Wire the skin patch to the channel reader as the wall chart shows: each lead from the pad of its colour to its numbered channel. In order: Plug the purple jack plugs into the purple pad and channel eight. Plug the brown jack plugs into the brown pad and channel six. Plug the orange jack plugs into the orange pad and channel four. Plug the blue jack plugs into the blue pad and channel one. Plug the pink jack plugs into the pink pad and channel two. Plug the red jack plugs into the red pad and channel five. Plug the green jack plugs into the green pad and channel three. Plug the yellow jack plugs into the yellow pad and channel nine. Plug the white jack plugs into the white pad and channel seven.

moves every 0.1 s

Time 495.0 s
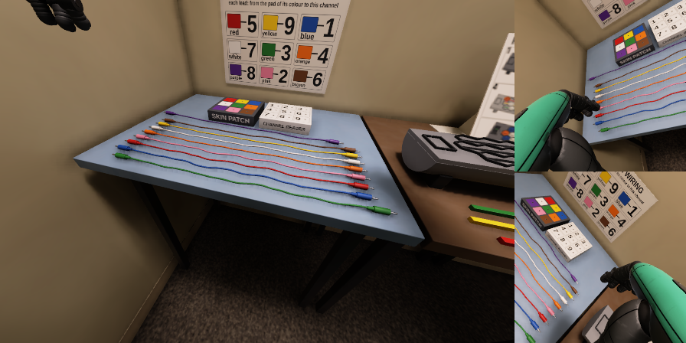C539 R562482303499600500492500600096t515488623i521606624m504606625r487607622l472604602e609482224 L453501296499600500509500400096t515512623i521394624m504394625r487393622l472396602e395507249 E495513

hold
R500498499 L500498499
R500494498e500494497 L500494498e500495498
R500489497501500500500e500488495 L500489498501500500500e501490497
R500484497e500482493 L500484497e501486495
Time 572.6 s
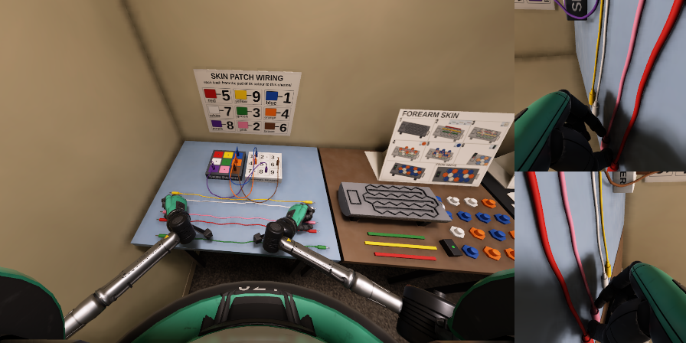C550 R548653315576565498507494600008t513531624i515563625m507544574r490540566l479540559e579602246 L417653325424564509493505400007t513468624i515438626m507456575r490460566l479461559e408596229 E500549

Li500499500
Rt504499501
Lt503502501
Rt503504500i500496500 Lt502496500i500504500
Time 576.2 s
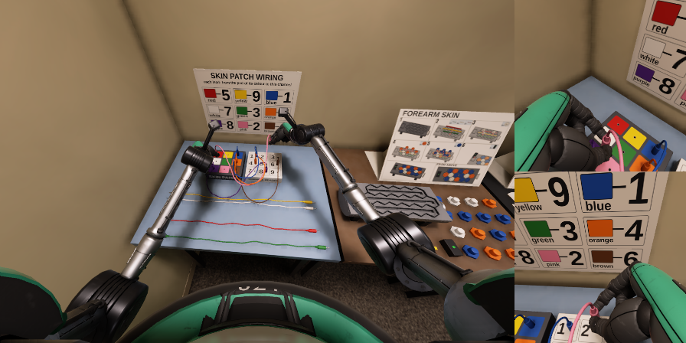C550 R514620390438577517527501596000t513536624i516557625m507545563r490543556l478542551e568590277 L462620370537576553582499443000t513464625i516442626m507456565r490457557l478459552e432602252 E500549

R493545514501501500500 L512543509t502488496i502511496m500499499r500500499l500499500e498497506
R498539504 L504537503t502487496i502512496l500499499e496499501
R500529499 L500527499t502486495i502513495m500499499e498500498
R501519499 L500518498m500500499
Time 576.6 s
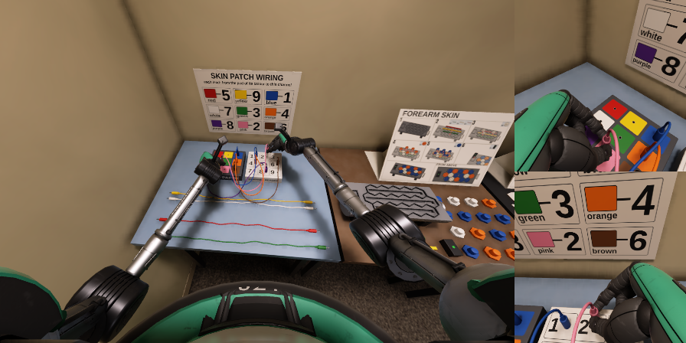C550 R513634392438576518527500596000t513536624i516557625m507545563r490543556l478542551e565587280 L464633372537576553582500443000t514463624i516442626m507455564r490457556l478458551e432602254 E500549

R500509499t503511497i501490497r500501499 L500508499t502489497i502510497
R500503500t503507498i501494498 Lt502493498i501507498
Ri501494498m500499501r500500501l501500501 Lt501494498i500506498m500501501r500500501l500500501
Rm499499502r500499502l501499502 Lm500501502l500501501
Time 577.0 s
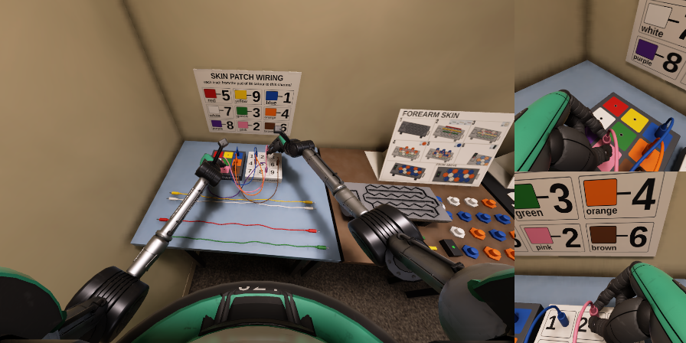C550 R513636392438577518528500596000t514536625i516558626m507545564r490543557l478542551e564587280 L464635371537576553582500443000t514464624i516442626m507456564r490457557l478458552e432602254 E500549

Ll501501502
Rt501507498 Lt502492498i501507498r500501501
R500501500498500501500t501510497i501490497 L500501501498500499500t502489497i502510497
R500502500497500501500m500501499r500500499l500501499 L500504501496500498500m500499499r499500499l500499499
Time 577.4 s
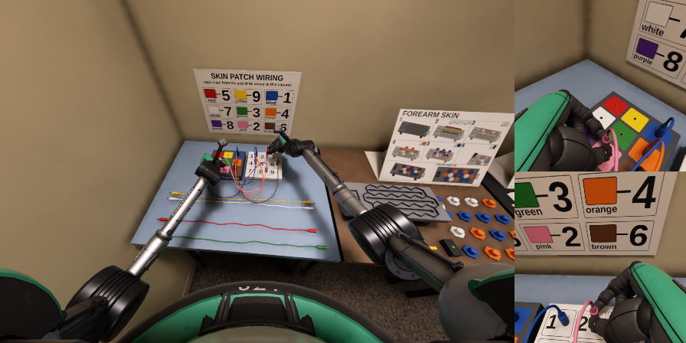C550 R513636392438577516528502596000t513536624i516558626m506544565r490542558l479541553e564587281 L464635372538577552582498443000t514463624i516442626m507456565r490458558l479459553e432602254 E500549

R500503500497500501500t502511497i502490497m500501498r500501498 L500505501496500498500
R500505500 L501505500i501511496m500499498r500499498l500499498
R500505500l500500499 L500504500
R500504500 L500504500
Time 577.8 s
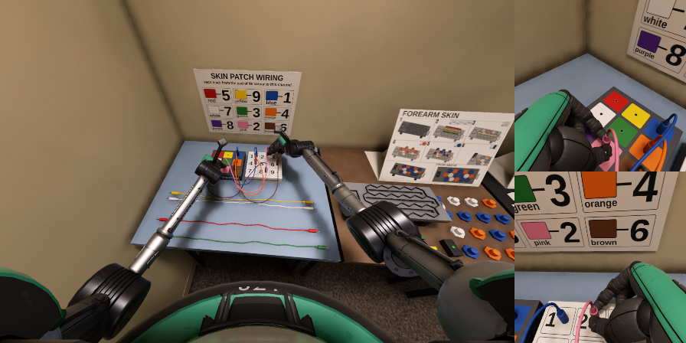C550 R513638392437576515528504596000t514537625i516558626m506545563r490543556l478542551e563586282 L464638372539578550582495443000t514464624i516442625m507455563r490457556l478458551e433602255 E500549

R500503500 L500505500
R500504499 L500505500
R500505499 L500505499
R500506500t501511496i501489496 L500506499t502488496i502511496
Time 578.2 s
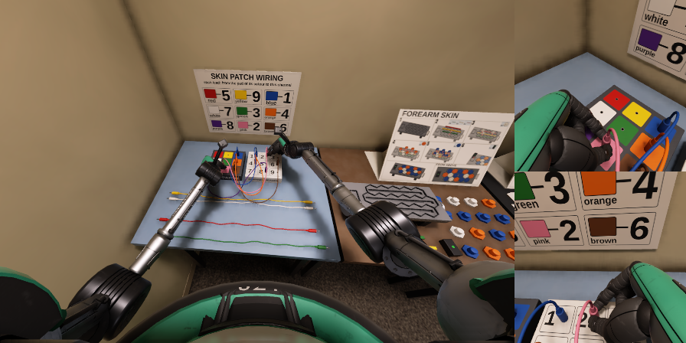C550 R513639392437576515528504596000t514537625i517558626m506545563r490543556l478542551e562586282 L464639372539578550582495443000t514464624i516443625m507455563r490457556l478458551e433602255 E500549

R500506500t502514495i502487495 L500507500t502486495i502513495
R500506500t502516494i502485494 L500508500t502484494i502515494
Rt502518493i502483493 Lt503482493i503517493
Rt502520492i502481492 Lt503480492i504519492
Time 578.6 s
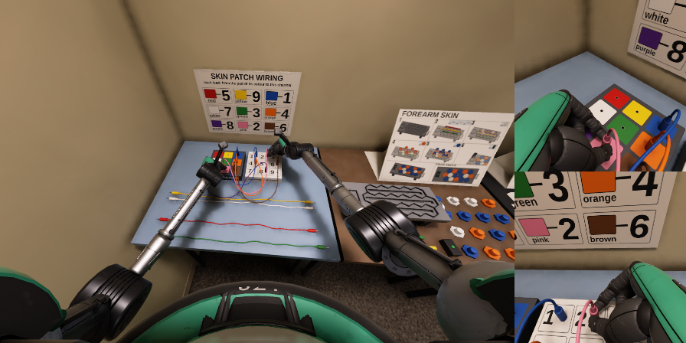C550 R513640393437576515528503596000t514537624i516557625m506545563r490543556l478542551e562586282 L464640372539577550582496443000t515463624i516443625m507455563r490457556l478458551e434602255 E500549

R500501501t503522491i504479491 L500500501t503478491i504521491
L500500501
R500501500
Rt503521492 Lt504479492
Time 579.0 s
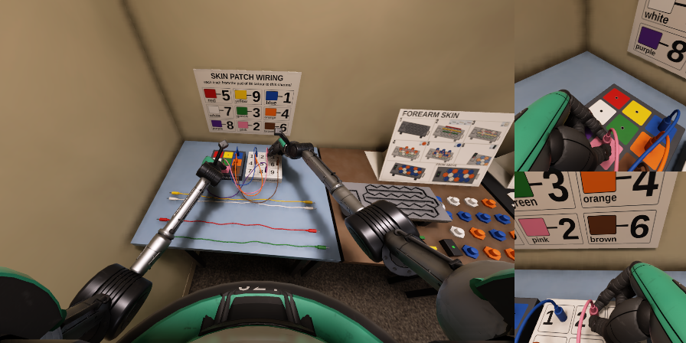C550 R513640392437576515528504596000t514537624i516557625m506545563r490543556l478542551e562586282 L464640372539578550582495443000t513463624i516443625m507455563r490457556l478458551e434602255 E500549

hold
hold
R499502500 L499502499
R499504500t503522491i504478491 L499504499t504477491i504522490
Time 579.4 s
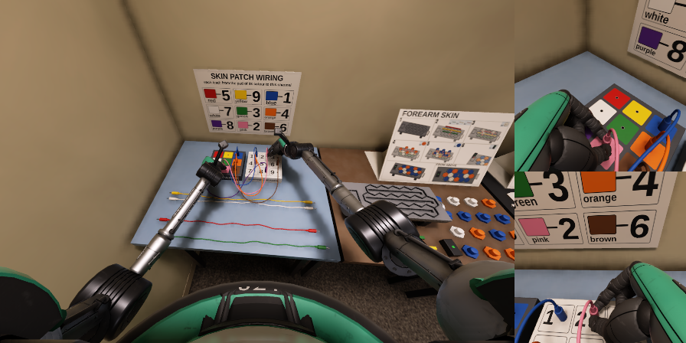C550 R513640392437576515528504596000t514537624i516557625m506545563r490543556l478542551e562586282 L464640372539578550582496443000t513463624i516443625m507455563r490457556l478458551e434602255 E500549

R499507500t503523491 L499507499
R500511499 L499509499
R500513499i504478490 L499511499
R499514499 L499513500
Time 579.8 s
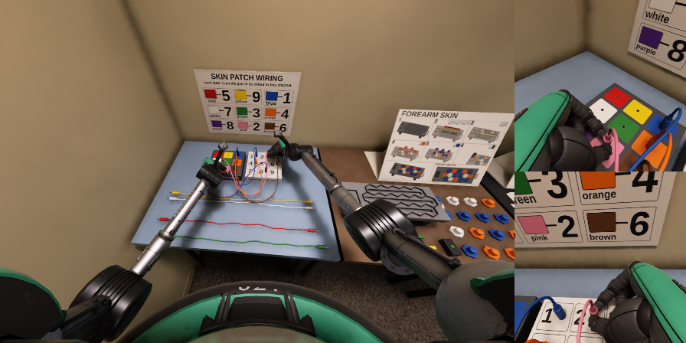C550 R513642393437576516528503596000t515537624i517557625m506545563r490543556l478542551e561586283 L464641372539577551582496443000t514462624i517443625m507455563r490457556l478458551e434602255 E500549

R499512500 L499513500498499500500
hold
L499509500
hold
hold
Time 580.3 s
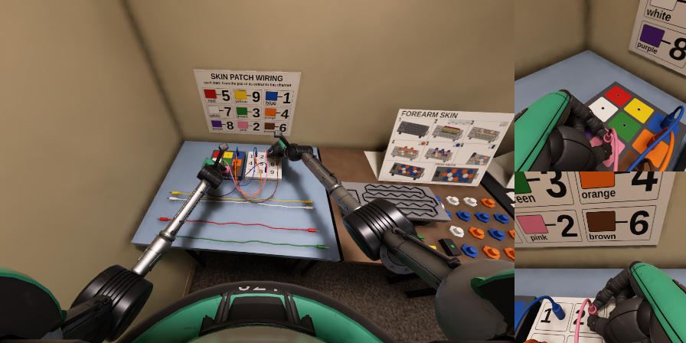C550 R513642393437576516528503596000t516537624i519557625m506545563r490543556l478542551e561586284 L464642372538577551583496444000t514462624i517443625m507455563r490457556l478458551e434602256 E500549

R498507499t500512496i500489496 L499506500t503480492i502520491m500500501l500500501
R498503499t501500500i500499500 L499503500t502491497i501510496m499501505r499500503
R499501500t500499500i500501500 L499501500t501503499i499499499m500502506r500502508l500501504
R499499500t500498500i500501500 L499499499t501507500i499495500m500501506r500501506l501502505
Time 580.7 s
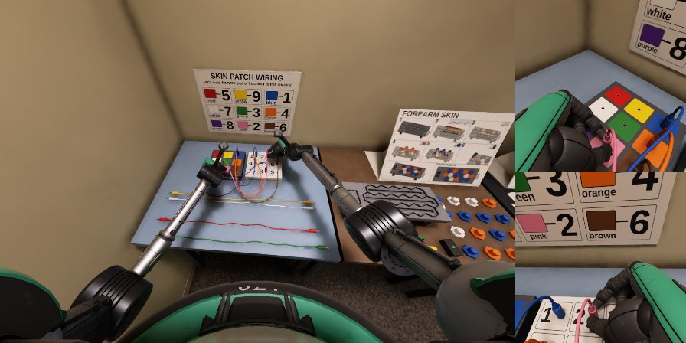C550 R513642392437576515528504596002t516535625i519559626m506545563r490543556l478542551e561586282 L464641371538578550583496444001t514464624i516441625m507456568r490459561l478459554e434602254 E500549

R500497499t500498500i500501500 L498498498t501507500i498495500m500500503r500501503
R502495498t500498500i500502500 L496497496t501505501i499495500m500500502r500500502l500500502
R505490497t500497500i500503499 L494491494i499496500m500500502r500500502l500500502
R508483495 L491482491t500500501i499496500m500500502r500500502
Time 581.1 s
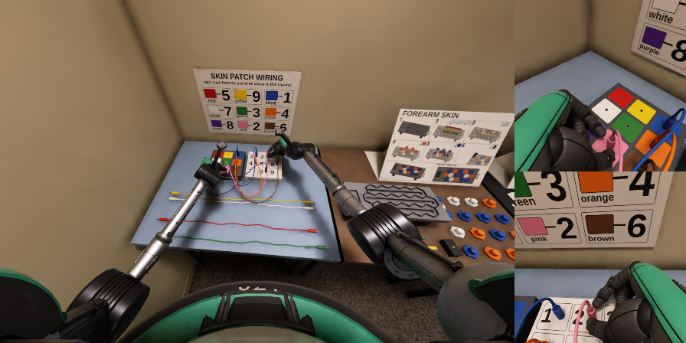C550 R514639391437577515528504596006t516533625i518562625m506545563r490543556l478542551e563587281 L463638369538578550583495444009t515470624i515437625m507456571r490459564l478460557e433602253 E500549

R513475487501499499500t500498500i500501500m500499502r500499501l500499501 L484471483t500499500i499497501m499500502
R517469478502499496500i498500500m500499505r500500503l500500503 L476466473m499500502r500501501l500500501e473499477
R519472468507499490500m500498507r500498506l500499503 L467469462501501500500i500500501m500500502e464496466
R517477461511499483500i498500500m500499507r500499503l501498506 L462477455502502502500i500502500r500501501e461493456
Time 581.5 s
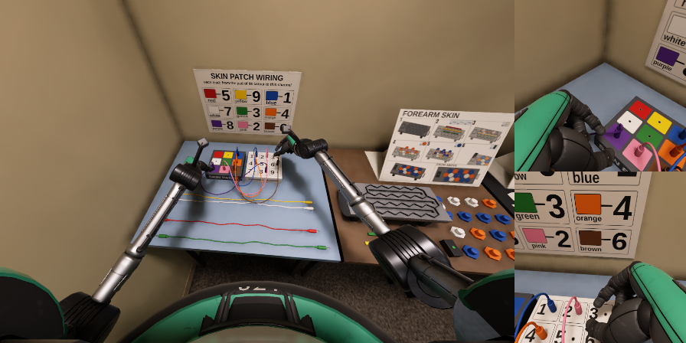C550 R522628381445581520527494596007t516531624i517562625m506543569r490542561l478541554e574592271 L451626357538578550583496444009t515469624i515435626m506456574r490460566l478460559e423602243 E500549

R514485458512500478500m500500502r500497504 L465488458509504511500m500500501l501501501e464490450
R512490459512501476500i499500500m500500502r500499505l500500503 L472496466515507520500i500502499
R512494459510503475500i499500500m500500502l500500502 L479502472517508527500
R512497458507504474500r500500502 L482504475514507531500
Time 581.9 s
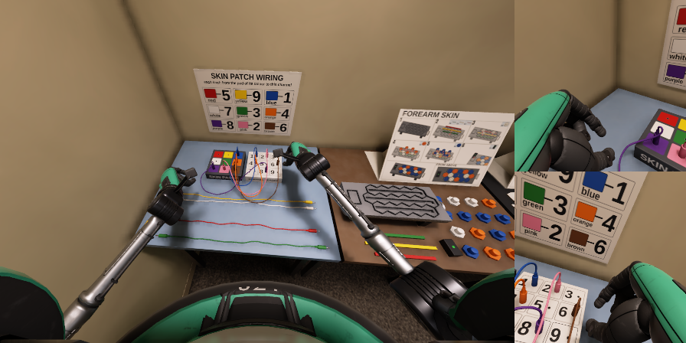C550 R529623364476591535524470592007t516531625i516563625m506543572r490540566l478539559e581598255 L439624343519576562573531439008t515469624i515437625m506456574r490460566l479461559e411597224 E500549

R512500457503505473500m500500502r500500501 L484506475509505533500
R511502457500505473500m500501502l501500501e504503479 L484507475504503534500e492490480
R510504458498506473500e502502485 L483509476498501534500
R510507459495506473500e499503489 L483510478492500533500
